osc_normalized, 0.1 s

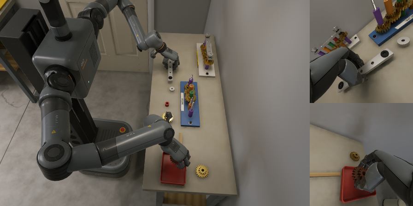R 559 -318 80, 0 1 -100, 87 -49 0, 45, tips 16 17 124, 26 77 125, 6 80 125, -15 70 121. L 484 255 26, 0 0 -100, -100 -7 0, 20, tips 17 -27 123, 25 -64 125, 6 -64 125, -14 -64 121. Base. Camera 504 -674 981, -7 57 -82, 99 12 0

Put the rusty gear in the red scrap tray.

[-0.014, -0.067, -0.031, -0.005, -0.001, -0.033, 0.37, 0.008, 0.004, -0.002, 0.000, 0.000, 0.000, 0.000, 0.000, 0.000, 0.000, 0.000, 0.000, 0.000, 0.000, 0.000, 0.000, 0.000, 0.000, 0.90, 0.000, 0.000, 0.000, 0.000, 0.000, 0.000, 0.000, 0.000, 0.000, 0.000, 0.000, 0.000, 0.000, 0.000, 0.000]
